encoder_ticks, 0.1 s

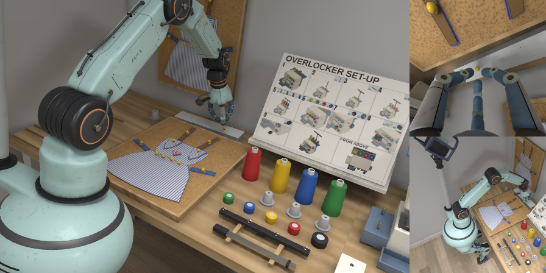R joints 3 41 84 -11 35 -28, 610 -61 50, 21 -12 -97, 83 55 11, 18, tips 0 -17 147, 15 8 146, -15 9 147. Torso joints 262. Base. Camera -525 -574 668, 78 40 -49, 50 -86 9
2082,2509,3000,1928,2448,1730,18,0,-17,147,15,8,146,-15,9,147,262,0,0,2048

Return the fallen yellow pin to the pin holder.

2089,2530,2954,1968,2504,1781,18,0,-17,147,15,8,146,-15,9,147,262,0,0,2048
